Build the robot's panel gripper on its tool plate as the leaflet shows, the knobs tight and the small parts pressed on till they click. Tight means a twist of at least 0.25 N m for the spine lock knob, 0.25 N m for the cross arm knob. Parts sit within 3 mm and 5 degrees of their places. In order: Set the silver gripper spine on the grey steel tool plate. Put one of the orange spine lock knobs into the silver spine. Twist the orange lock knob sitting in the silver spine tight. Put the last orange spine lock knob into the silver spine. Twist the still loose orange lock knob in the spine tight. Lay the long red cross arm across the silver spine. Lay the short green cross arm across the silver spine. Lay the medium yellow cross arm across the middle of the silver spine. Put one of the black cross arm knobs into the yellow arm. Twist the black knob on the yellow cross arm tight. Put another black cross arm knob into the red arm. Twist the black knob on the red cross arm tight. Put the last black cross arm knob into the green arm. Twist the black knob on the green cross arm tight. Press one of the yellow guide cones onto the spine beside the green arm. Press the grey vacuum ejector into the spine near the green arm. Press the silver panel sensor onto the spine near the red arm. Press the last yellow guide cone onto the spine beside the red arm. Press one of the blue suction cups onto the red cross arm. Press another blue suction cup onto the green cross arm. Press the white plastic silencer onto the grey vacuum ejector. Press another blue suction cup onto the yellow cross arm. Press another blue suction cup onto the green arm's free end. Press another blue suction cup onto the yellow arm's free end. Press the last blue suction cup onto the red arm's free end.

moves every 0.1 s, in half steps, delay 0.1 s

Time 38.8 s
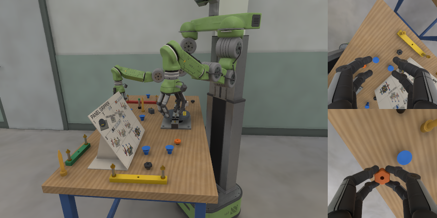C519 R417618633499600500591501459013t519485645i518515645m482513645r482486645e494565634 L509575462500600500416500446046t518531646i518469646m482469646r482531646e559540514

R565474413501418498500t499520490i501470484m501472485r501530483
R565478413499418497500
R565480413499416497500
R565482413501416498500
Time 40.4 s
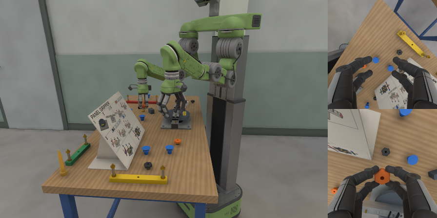C519 R469602564499600500476500597013t519486645i518515645m482513645r482486645e523560615 L509575462500600500416500446046t518531646i518469646m482469646r482531646e559540514

R569480419499422497500i502470484m502472485r502530483
R563482425498428499500i502470484m502472485r502530483e507490464
R554486435498438499500i502470484m502472485r502530483e504494466
R538490453498456499500i502470484m502472485r502530483
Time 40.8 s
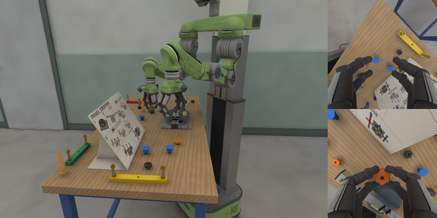C519 R482598548499600501430499572013t519486645i518515645m482513645r482486645e526557608 L509576462500600500416500446046t518531646i518469646m482469646r482531646e559541514

R521492473498474499500i502470484m502472485r502530483
R511498491498488499500i502470484m502472485r502530483
R504498499t499515493i502477489m502480490r502523489
Rt499514494i502479491m502481492r502521490
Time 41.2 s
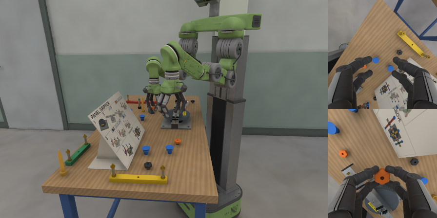C519 R486598542500600500419500559013t519485645i518515645m482513645r482486645e526556605 L509576462500600500416500446046t518531646i518469646m482469646r482531646e559541514

Ri502479491m502481492r502521490
Ri502478490m502480491r502522490
Ri502478490m502480491r502521490
R501500504i502478490m502480491r502521490
Ri502478490m502480491r502521490
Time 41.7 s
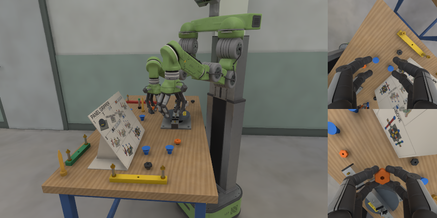C519 R486598542500600500419500559014t519485645i518515645m482514645r482486645e526556605 L509576462500600500416500446046t518531646i518469646m482469646r482531646e559541514

R501498504i502479490m502481491r502521490
Ri502479490m502481491r502520490
Rt498514494i502479490m502481491r502520490
Ri502479490m502481491r502520490
Ri502479490m503481491r502520490 B496499500
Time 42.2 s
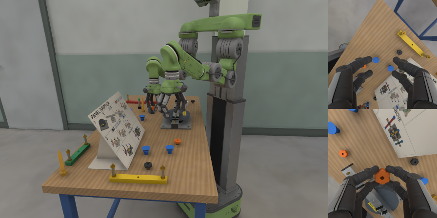C519 R486598542500600500419500559014t519485645i518515645m482514645r482486645e526556605 L509576462500600500416500446046t518531646i518469646m482469646r482531646e559541514

Rt499514494i502479491m503481492r502520491 B486498500
R503498505i503479491m503481492r503520491 B471496499
Ri503479490m503481491r503520491 B457493498
Ri503479490m503481491r503520491 B445491498
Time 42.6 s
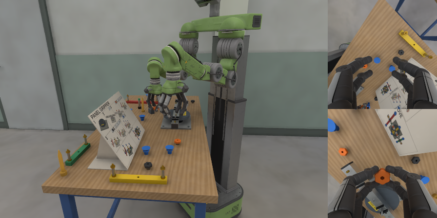C519 R489598545500600501419500559014t518485645i518515645m482514645r482486645e531556609 L511576464500600500416500446046t518531646i518469646m482469646r482531646e564540517

Ri503479490m503481491r503520491 B440491499
Ri503479491m503481492r503520491 B440491498
Ri503479491m503481492r503520491 B446492498
Ri503479491m503481492r503520491 B456493499
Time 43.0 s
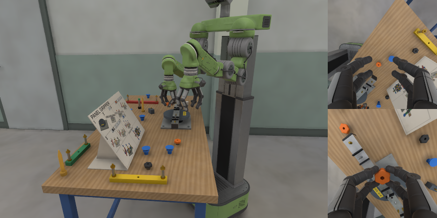C519 R513597564499600500420500559014t519485645i518515645m482514645r482486645e554556626 L535574483499600499415499447046t518531646i518469646m482469646r482531646e586541535

Ri503479490m503481491r503520491 B469495499
Ri503479490m503481491r503520491 B485497499
Ri503479490m503481491r503520491
Ri503479491m503481492r503520491
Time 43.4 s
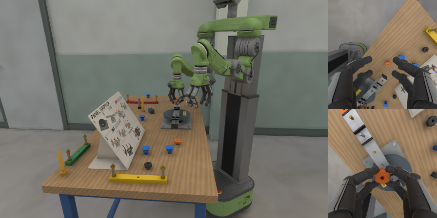C519 R521597570499600500420500560014t519485645i518515645m482514645r482486645e561556631 L543575489499600500415499447046t518531646i518469646m482469646r482531646e593541540

Ri503479491m503481492r503520491
Ri503479491m503481492r503520491
Ri503479490m503481491r503520491
Ri503479490m503481491r503520491
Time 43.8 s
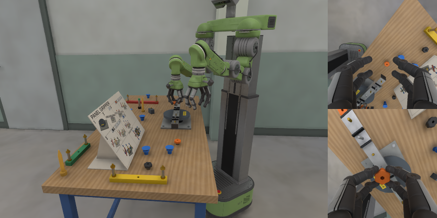C519 R519598569500600500420500560014t519485645i518515645m482514646r482486645e560556631 L540576488500600500415500447046t518531646i518469646m482469646r482531646e592541540

Ri503479490m503481491r503520491
Ri503479490m503481492r503520491
Ri503479490m503481492r503520491
Ri503479490m503481492r503520491
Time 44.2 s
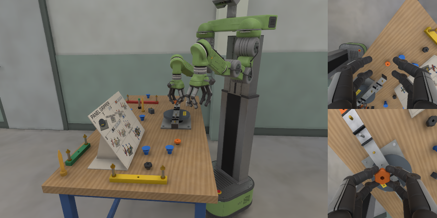C519 R520598569500600500420500560014t519485645i518515645m482514645r482486645e561556632 L542575489500600500415500447046t518531646i518469646m482469646r482531646e593541540

R501502503i503479491m503481492r503520491
R503512503i503479491m503481492r503520491
R503524505i503479490m503481491r503520491
R501534504500498500500i503479490m503481491r503520491
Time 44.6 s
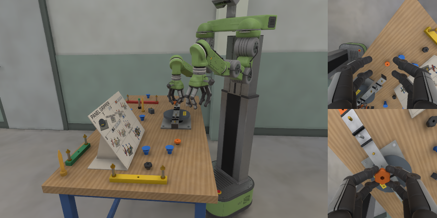C519 R520599569500600500420500560014t519485645i518515645m482514646r482486645e561558632 L541576488500600500415500447046t518531646i518469646m482469646r482531646e593541540

R499536502i503479490m503481492r503520491
R499528502i503479490m503481492r503520491
R499516502i503479490m503481492r503520491
R501506503i503479490m503481492r503520491
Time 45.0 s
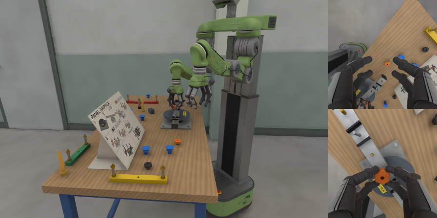C519 R520606569500600500419500559014t519485645i518515645m482514646r482486645e561561632 L541576488500600500415500447046t518531646i518469646m482469646r482531646e593541540

Ri503479490m503481491r503520491
Ri503479490m503481491r503520491
Ri503479490m503481492r503520491
R501500503i503479490m503481492r503520491
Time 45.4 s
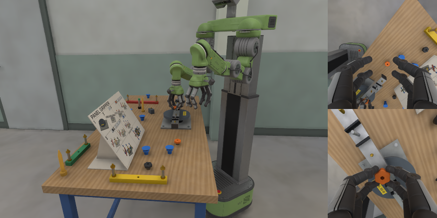C519 R520607569500600500419500559014t519485645i518515645m482514645r482486645e561561632 L542576488500600500415500447046t518531646i518469646m482469646r482531646e593541540

R501504504498500499500i503479490m503481492r503520491
R501510504i503479490m503481492r503520491
R501512504i503479490m503481492r503520491
R501510503i503479490m503481492r503520491
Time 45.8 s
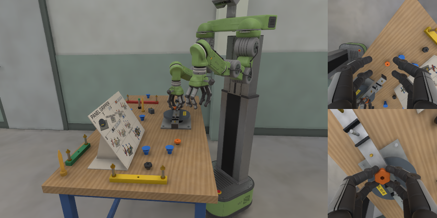C519 R520608569500600500419501559014t519485645i518515645m482514646r482486645e561563633 L541576488500600500415500447046t518531646i518469646m482469646r482531646e593541540

R501510503i503479490m503481492r503520491
R501510503i503479490m503481492r503520491
Ri503479490m503481492r503520491
R501504503t499516492i503476488m503478489r503523489
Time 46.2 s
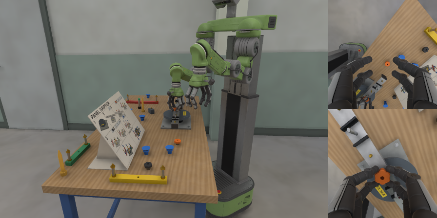C519 R520610569500600499419500559014t519485645i518515645m482514645r482486645e561564633 L542575489500600500415500447046t518531646i518469646m482469646r482531646e593541540

Rt499518491i503473486m503475487r503526487
Rt499521489i503470483m503472485r503529484
R501504503500506500500t498520490i503471484m503473486r503528485
R501502503500544500500t498519491i503472485m503475487r503527486
R501500503500592500500t498518491i503474486m503476488r503525487
R501500503500620500500t499517492i503474487m503476489r503525488
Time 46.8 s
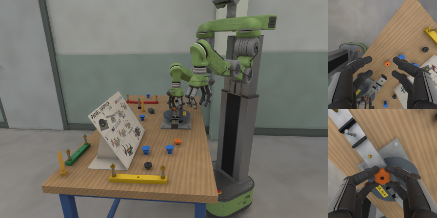C519 R520610569500600500426500568013t518485645i518515645m482514645r482486645e561564633 L542576489500600500415500447046t518531646i518469646m482469646r482531646e593541540

R501500503500626500500i503475487m503477489r503524488
R501500503499628502500i503475487m503477489r503524488
R501500503499628502500i503475487m503477489r503524488
R501500503500626500500i503475488m503477490r503524489e495510494
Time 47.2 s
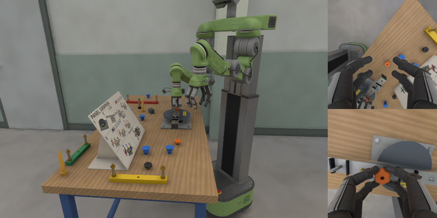C519 R520610569499600500515500599013t519485645i518515645m482514645r482486645e561570631 L541576488500600500415500447046t518531646i518469646m482469646r482531646e593541540

R501500503500626500500i503475488m503477489r503524488e495500496
R501500503500626500500i503476488m503478490r503523489e497498497
R501500504500628500500t498516493i503476488m504478490r503523489e496498499
R501500504500628500500i503476488m504478490r504523489e496498499
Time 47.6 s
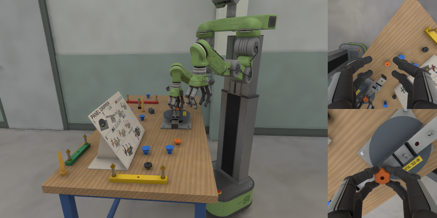C519 R520610569499600500580500560014t519485645i518515645m482514645r482486645e560570631 L541576488500600500415500447046t518531646i518469646m482469646r482531646e593541540

R501500504500628500500i503476489m504478490r504523489e496496499
R501500504500628500500i504476488m504478490r504523489e496498499
R503500505500626500500i504477488m504478490r504522489e496498499
R503500503500626500500i504477489m504479490r504522490e497502497
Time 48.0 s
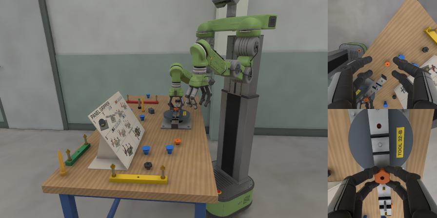C519 R519610569500600501596500474014t518485645i518515645m482514645r482486645e560569631 L541576488500600500415500447046t518531646i518469646m482469646r482531646e593540540

R503500503500626500500i504477489m504479490r504522490e496502499
R503500503498626499500i504477489m504479490r504522489e496500499
R503500503498626499500i504477489m504479490r504522489e496498499
R503500503500628500500i504477489m504479490r504522489e496502499
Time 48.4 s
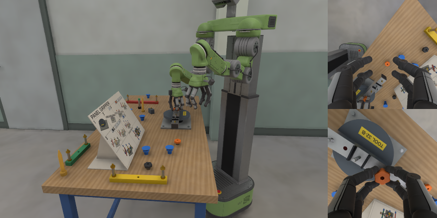C519 R519610569500600500540500408014t518485645i518515645m482514645r482486645e560570631 L541576488500600500415500447046t518531646i518469646m482469646r482531646e593541540

R503500503501628498500i504477489m504479490r504522489e494504498
R503500503498626499500i504477489m504478490r504522490e496502499
R503500503498626499500i503477489m504478490r504522490e497500501
R503500503498626499500i503477489m504478490r504522490
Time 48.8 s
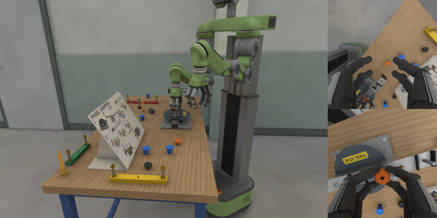C519 R519610569500600500453500412014t518485645i518515645m482514645r482486645e560570631 L541576488500600500415500447046t518531646i518469646m482469646r482531646e593541540

R503500503498622499500i503477489m504478490r504522490
R501500503500582500500i503477489m504478490r504522490
R501500503500534500500i503477489m504479490r504521490
Ri503477489m504479490r504521490
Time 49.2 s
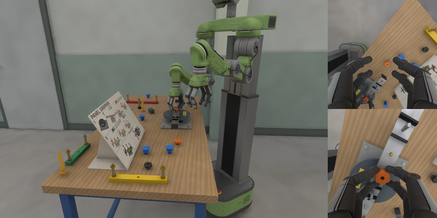C519 R520610569500600500404500473014t518485645i518515645m482514645r482486645e560572631 L541576488500600500415500447046t518531646i518469646m482469646r482531646e593541540

Ri503477489m504479490r504521490
Rt499513495i503481492m503483493r503517493
Rt500505498i501493498m501493498r501507498
Rt500499500i500501500m500501500r500499500
R501500503500496500500t500499500i500501500m500501500
R501500503500490500500t500498500i500501500m500501500r500498500
R501500503500454500500t500498500i500502500m500502500r500498500
